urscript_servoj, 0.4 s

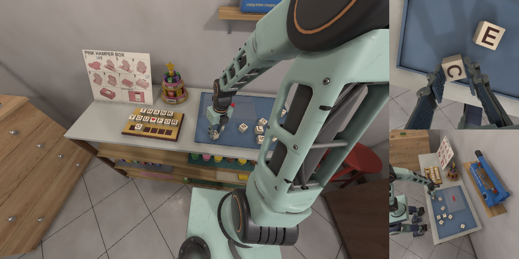R joints -5 17 10 127 -5 36 -14, 391 86 870, 1 0 -100, 54 -84 0, 33. Torso joints 304. Base. Camera -7 144 1431, 59 7 -81, 12 -99 0
servoj([-0.0803, 0.2958, 0.1739, 2.2229, -0.0906, 0.6234, -0.2493])
rq_move(194)
set_torso([0.304])
set_base([0.000, 0.000, 0.0000])

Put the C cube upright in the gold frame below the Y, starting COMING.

servoj([-0.1068, 0.2237, 0.2113, 2.1621, -0.0701, 0.7610, -0.2573])
rq_move(205)
